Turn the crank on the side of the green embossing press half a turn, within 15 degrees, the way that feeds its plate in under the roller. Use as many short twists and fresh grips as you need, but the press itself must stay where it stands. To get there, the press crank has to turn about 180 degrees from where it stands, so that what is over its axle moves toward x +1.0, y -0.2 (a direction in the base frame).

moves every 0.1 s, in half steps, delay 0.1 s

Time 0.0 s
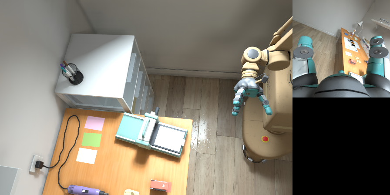C565 R560759347479507402403508521133t500420620i570540620m430540620e620675397

hold
R495504504504500502500t500504500i497498500m503498500
R486512509508500504500t500507500i494496500m506496500
R469526519516498507500t500510500i491495500m509495500
R449542530526496512500t500511499i491495499m509495499
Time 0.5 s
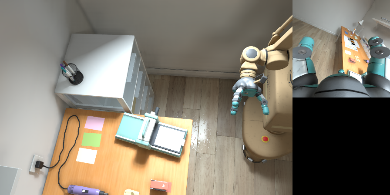C565 R558761348479511403402505521129t500425620i565537620m435537620e620675398

R433556541533496517500t500511499i491495499m509495499
R422564550536494522500t500511499i491495499m509495499
R417570554535492523500t500511500i491495500m509495500
R416572552533492524500t500511500i490494500m510494500
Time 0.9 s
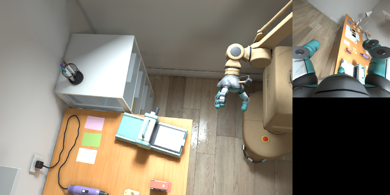C565 R540776359481533408402484515101t500440619i553531619m447531619e606680401

R416572552531492524500t500512500i490494500m510494500
R417570554528492524500t500512500i490494500m510494500
R416570555525494523500t500512500i490494500m510494500
R417572554523494525500t500508500
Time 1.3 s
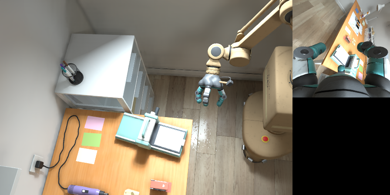C565 R524790370479546414406466505079t500452619i544525620m456525620e594686405

R419572553522492526500t500506499i491495498m509495498
R417572554519492526500t500501500i499500500m501500500
R416570552516494526500t500502500i498499500m502499500
R416572552518494527500t500503499i496497499m504497499
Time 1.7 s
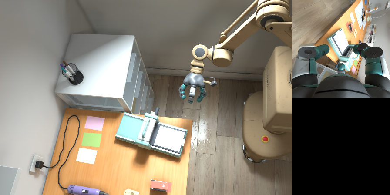C565 R506806381475554419414449493064t500458619i537521619m463521619e580699411

R416572550516494528500t500512496i484491494m516491494
R415572548516494528500t500501500i499499500m501499500
R415572548516494528500t500505499i493496498m507496498
R414572547517496530500t500495503i506504503m494504503
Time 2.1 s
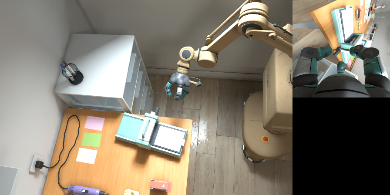C565 R487822392467557424428433482049t500464618i530517617m470517617e568715416

R421564540515498527500t500496502
R436552530512498524500
R456536519509500516500
R472522510506500510500
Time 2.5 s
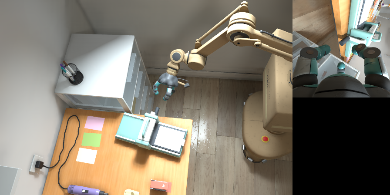C565 R472835400459557429442423473058t500460620i534520619m466520619e560731420

R485510504
R494502500
hold
hold
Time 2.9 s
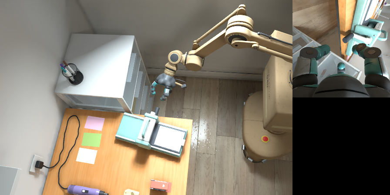C565 R469838401457557430444422471060t500460620i535520620m465520620e559736420

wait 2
R499504496t500503500i498499500m502499500
R498510488499500496500t500506500i495497500m505497500
R494516474495500491500t500509500i492495500m508495500
R489522462494500490500t500506500i491495500m509495500
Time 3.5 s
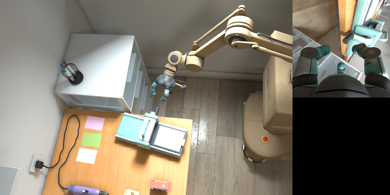C565 R468839400458557430443423471056t500462620i533519620m467519620e558736419

R487522456494500487500t500506500i495497500m505497500
R487516453494500487500t500502499i499499499m501499499
R488508458494502490500t500507497i493496496m507496496
R489504462495500491500t500502500i498499500m502499500
